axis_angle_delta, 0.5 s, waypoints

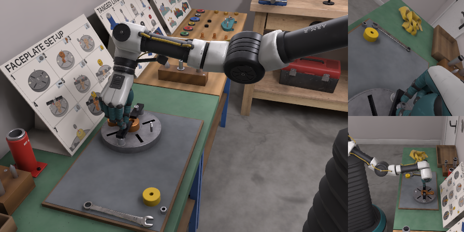R 522 -464 93, 0 0 -100, 52 86 0, 2, tips 15 35 125, 16 60 126, 7 43 74, -10 40 66, -22 39 59. Base. Camera 520 268 633, -15 -80 -58, -98 19 0

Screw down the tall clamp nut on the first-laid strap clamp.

position: -0.1 0.1 -0.1; rotation: 0.00 0.00 -1.00 43.3; gripper: 0.1; thumb: 0.3 1.4 -0.6; index: 0.2 -1.5 -0.6; middle: 0.0 0.0 -0.5; ring: 0.0 0.0 -0.5; little: 0.1 0.0 -0.4
base: 0.0 0.0 0.0
